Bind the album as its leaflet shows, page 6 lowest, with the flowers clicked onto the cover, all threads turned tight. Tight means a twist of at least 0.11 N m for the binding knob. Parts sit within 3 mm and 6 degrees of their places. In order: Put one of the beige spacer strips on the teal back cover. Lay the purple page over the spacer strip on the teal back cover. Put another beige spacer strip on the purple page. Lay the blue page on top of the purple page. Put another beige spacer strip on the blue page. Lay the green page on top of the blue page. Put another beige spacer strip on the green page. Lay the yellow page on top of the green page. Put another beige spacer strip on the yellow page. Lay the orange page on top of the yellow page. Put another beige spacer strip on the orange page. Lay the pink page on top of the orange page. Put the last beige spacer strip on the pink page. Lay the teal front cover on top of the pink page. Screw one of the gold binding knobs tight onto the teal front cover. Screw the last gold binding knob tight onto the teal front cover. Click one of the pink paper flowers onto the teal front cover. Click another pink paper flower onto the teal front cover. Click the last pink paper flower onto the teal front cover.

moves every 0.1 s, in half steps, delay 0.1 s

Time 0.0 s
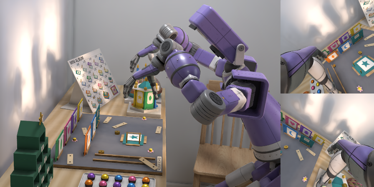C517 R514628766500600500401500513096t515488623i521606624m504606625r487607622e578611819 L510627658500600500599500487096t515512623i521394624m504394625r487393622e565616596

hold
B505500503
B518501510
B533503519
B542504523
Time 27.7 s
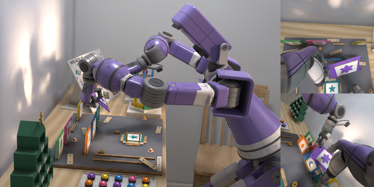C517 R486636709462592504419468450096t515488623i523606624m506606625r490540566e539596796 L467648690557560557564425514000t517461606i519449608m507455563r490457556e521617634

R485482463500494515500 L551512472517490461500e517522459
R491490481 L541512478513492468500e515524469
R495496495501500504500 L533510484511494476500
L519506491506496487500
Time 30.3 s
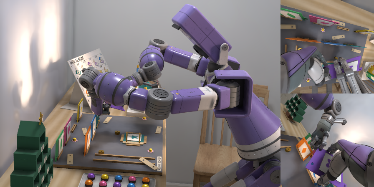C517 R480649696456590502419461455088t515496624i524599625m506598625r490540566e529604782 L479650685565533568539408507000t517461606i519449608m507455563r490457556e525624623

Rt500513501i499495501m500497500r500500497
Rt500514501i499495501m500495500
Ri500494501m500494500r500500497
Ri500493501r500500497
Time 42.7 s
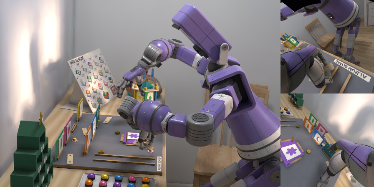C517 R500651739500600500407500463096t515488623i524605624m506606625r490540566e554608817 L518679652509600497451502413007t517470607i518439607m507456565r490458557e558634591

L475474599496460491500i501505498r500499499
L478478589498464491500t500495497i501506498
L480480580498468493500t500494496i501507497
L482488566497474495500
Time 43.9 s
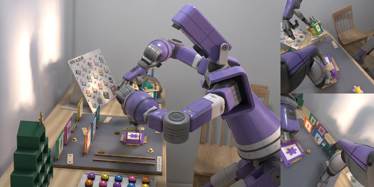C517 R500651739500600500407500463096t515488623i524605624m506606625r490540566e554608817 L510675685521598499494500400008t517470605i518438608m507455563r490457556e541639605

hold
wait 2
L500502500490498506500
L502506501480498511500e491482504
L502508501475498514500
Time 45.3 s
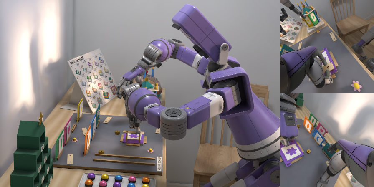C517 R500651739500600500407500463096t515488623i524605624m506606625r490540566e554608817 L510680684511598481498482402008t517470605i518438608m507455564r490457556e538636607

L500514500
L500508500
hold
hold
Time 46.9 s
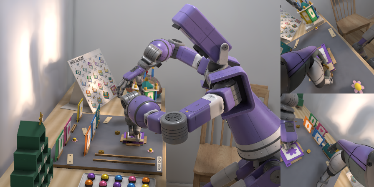C517 R500651739500600500407500463096t515488623i524605624m506606625r490540566e554608817 L510688685512598482498482402008t517470606i518439607m507455564r490457556e539640607

Lt500496498i501505498
Lt500495497
Lt500498499i500503500
L501508498t500500499i500500501m500500501
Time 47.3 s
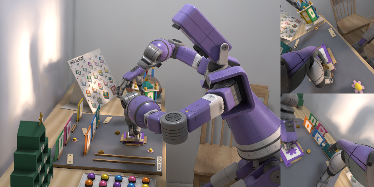C517 R500651739500600500407500463096t515488623i524605624m506606625r490540566e554608817 L510688685512598482498482402008t518470607i518439606m507455563r490457556e539640607

Lt500502499i500499500
L501510498t500503500i500498500
L501502496t500503500i500497500
L501486496t499503500i499495501
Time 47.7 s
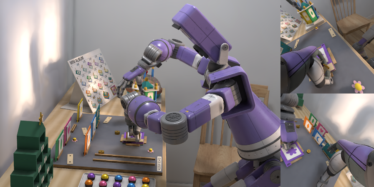C517 R500651739500600500407500463096t515488623i524605624m506606625r490540566e554608817 L510689685512598483498483402009t518472606i519439606m507455564r490457556e539640607

L501460498i499495501
L498432501500498500500i500496501m500500501r500501501e489466501
L481428501502482501500i499497501m500501505r500501505
L452444499504456501500m500500506r500501505
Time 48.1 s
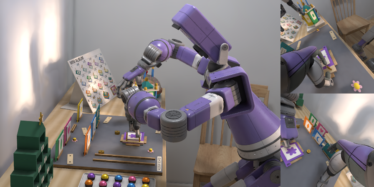C517 R500651739500600500407500463096t515488623i524605624m506606625r490540566e554608817 L510681684512598482499482402015t517475606i518433607m507455564r490457556e539637607

L432468498506440502500m500500506r500501506
L423476500507432504500m500500505r500501505
L425480500507432504500m499501504r500501504
L425480500507430504500e495486503
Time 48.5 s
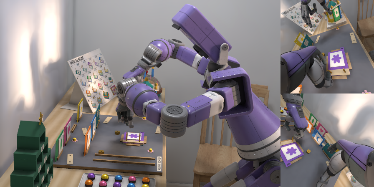C517 R500651739500600500407500463096t515488623i524605624m506606625r490540566e554608817 L497672685516598492538486408016t517475606i517432607m507456571r490459563e538633606

L425480500507432504500r500500501
L427482501507434506500m500500501r500500501
L429482501507432506500
L427480501507430504500
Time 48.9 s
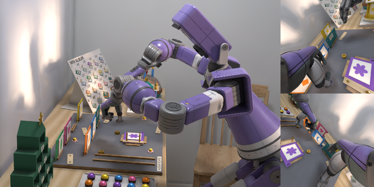C517 R500651739500600500407500463096t515488623i524605624m506606625r490540566e554608817 L481667685515599505578491438015t517475606i517432607m506457574r490460566e536631608

L429482501507434504500
L437484504505440504500
L446488502505446504500e474490534
L454490502503456503500e480488528
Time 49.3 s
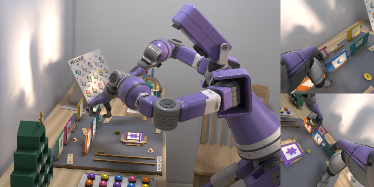C517 R500651739500600500407500463096t515488623i524605624m506606625r490540566e554608817 L466663686508598516598495482015t517475606i517431607m506457574r490460566e531630614

L465504501501468502500
L481522501501482502500
L492528500501492502500
L498516499
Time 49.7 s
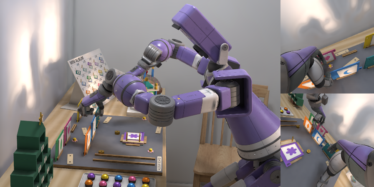C517 R500651739500600500407500463096t515488623i524605624m506606625r490540566e554608817 L458664686502598519600497507015t517475606i517431607m506457574r490460566e528629619

hold
hold
hold
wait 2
L501514498498498499500t501498500i500501500
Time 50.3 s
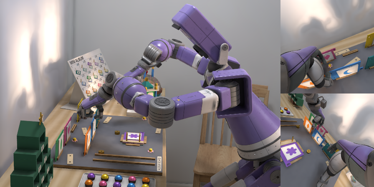C517 R500651739500600500407500463096t515488623i524605624m506606625r490540566e554608817 L458666686501598519600498508015t517475606i517431607m506457574r490460566e528630619

L501526498t501495500i501505500
L501530498
L500526500i500505500
L500520500t500498500i500502500
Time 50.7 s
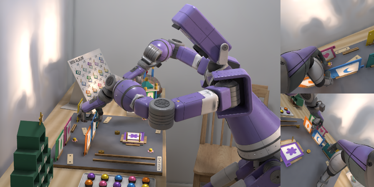C517 R500651739500600500407500463096t515488623i524605624m506606625r490540566e554608817 L458670686501598519600497508010t518471606i518435608m506457574r490460566e528632619

L500514500
Lt500501499i501502499
L500504500t500501500i500501500
Lt500499499i500502499
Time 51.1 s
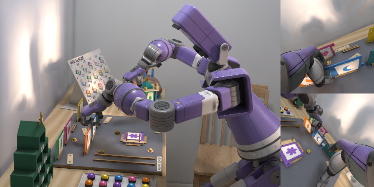C517 R500651739500600500407500463096t515488623i524605624m506606625r490540566e554608817 L458674686501598519600497508007t518469606i518437608m506457574r490460566e529634619

Lt500495498i500505498m500500497r500500497
Lt500499500i500501500m500499500r500501500
Lt501495499i501505499m500500499r500500499
Lt500500502i500501502m500500502r500500502
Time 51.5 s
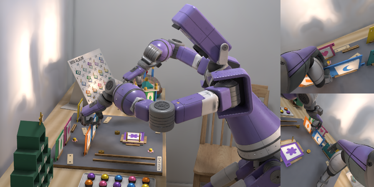C517 R500651739500600500407500463096t515488623i524605624m506606625r490540566e554608817 L458674686501598519600497508004t518467605i518440607m506456573r490460565e529634619

Lt500497501i500504501
Lt499498501i500504501r500500501
Lt500497500i501505500
Lt500497500i501505500
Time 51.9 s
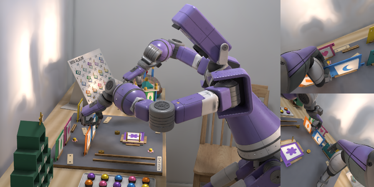C517 R500651739500600500407500463096t515488623i524605624m506606625r490540566e554608817 L458674686501598519600497508000t517464606i519444608m506457574r490460566e529634619

Lt500497500i500504500
hold
Lt501497497i501505496m500500499r500500499
Lt502490493i503511492m500500497r500500497
Lt503484489i504516488
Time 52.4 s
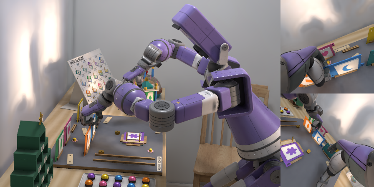C517 R500651739500600500407500463096t515488623i524605624m506606625r490540566e554608817 L458674686501598519600497508000t517462606i519448608m506457574r490460566e529634619

Lm500500497r500500497
R494492486500498506500 L500492500t502483490i503515490m500500497r500500497
R483480462502494515500 L500480500t502485491i503514491m500500497r500500497
R472468434504490524500 L502462499501500496500t501490494i502510494m500500497r500500497
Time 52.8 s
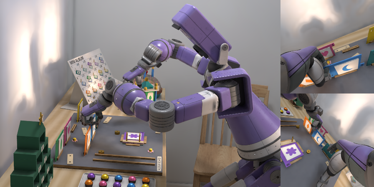C517 R500651738498600500407499463096t515488623i524605624m506606625r490540566e554608816 L458673686501598519600497508000t518461605i519449607m506457570r490460562e528634619

R465458416506488533500e447470442 L505446497505498489500t501493496i502507496m500500497r500499497
R463454409505488536500 L513448497511492474500m500500497
R464458411505488535500 L524462496520486458500m500500497r500499497
R466462420504490530500 L528472495525484447500m500500497r500499498e490480514
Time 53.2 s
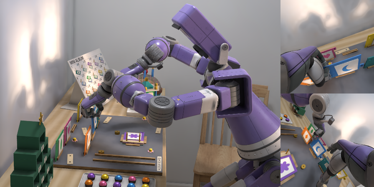C517 R492642721477597503413480455096t515488623i524605624m506606625r490540566e543603805 L460664686510597523599488511000t518461606i519449607m506457566r490459558e527629620

R471466432503490528500 L530476496526484443500t501492495i502508495m500499498
R477474446502492521500 L533478494523484444500t501490494i502510494r500499499
R482480458502494517500 L535480495524482442500t501489494i502510493m500499499r500499499
R488488474501496511500e491492479 L531480494525484445500t501488493i502511492
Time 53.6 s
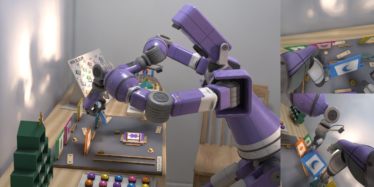C517 R485635706458591503422465448096t515488623i524605624m506606625r490540566e535600793 L468657685542580543583447516000t518461606i519449607m506456563r490458556e525626623

R494496490 L528482495524486451500t502487492i503513491
L528486497520486456500t502488493i502512492
L523488498516488463500t501492496i501508495m500499499
R502500501 L519490497513490468500t501493496i501507496
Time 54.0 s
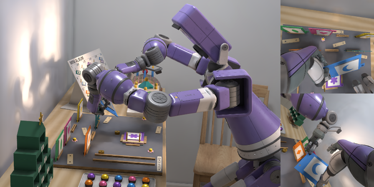C517 R483633702453588503424462447096t515488623i524605624m506606625r490540566e534599790 L475653685561551561556418513000t517461606i519449607m506455563r490457556e524628625

L518492496511494476500
L511496499506496485500m500500501
L504498499502498492500
Lt503492496i497507495
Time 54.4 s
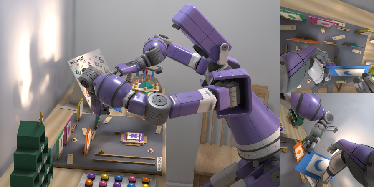C517 R483633702453588503424462447096t515488623i524605624m506606625r490540566e534599790 L479650685565534568539408508000t517461605i524451607m506454562r490457556e524630626

hold
hold
hold
hold
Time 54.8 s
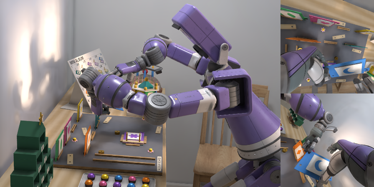C517 R483633702454588503424462447096t515488623i524605624m506606625r490540566e534599790 L479650685566533568538408508000t516461605i520450608m506455563r490457556e524630626

R501520480512508509500
R500540463524514517500
R496550460526514518500
R490550475522510512500e477506432
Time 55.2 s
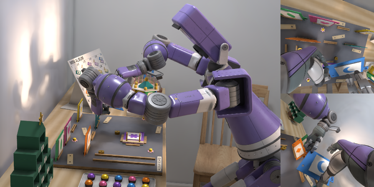C517 R483637699449585513424462448096t515488623i524605624m506606625r490540566e531599782 L479650685566533568538408508000t516461605i520450607m506455563r490457556e524630626

R486540492512506508500e487508463
R485528502
R491514504
hold
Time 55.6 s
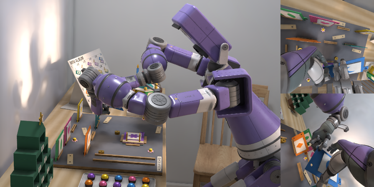C517 R480645696444579524424462448096t515488623i524606624m506606625r490540566e527601773 L479650685566533568538408508000t516461605i520450607m506455563r490457556e524629626

hold
hold
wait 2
R500502500495494496500
R498504501489490493500
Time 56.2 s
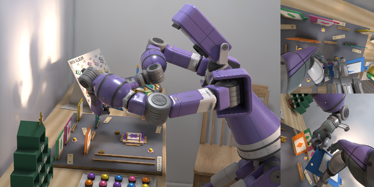C517 R480646697444580523424462447096t515488623i524605624m506606625r490540566e527601773 L479650685566533568538408508000t516461605i520450607m506455563r490457556e524629626

R497506503488490492500
R497504503487490494500 Lt504491496
hold
R500502500496498499500
